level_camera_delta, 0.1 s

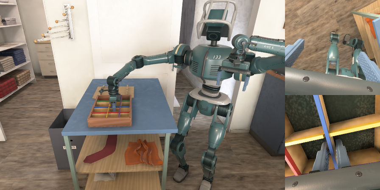R -189 612 1102, 0 100 0, -5 0 100, 15. L 435 325 835, 0 100 0, -79 0 61, 110. Base. Camera 650, 0 41 91, 100 -1 0

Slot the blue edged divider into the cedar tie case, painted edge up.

R500499500500500500511 B500500500
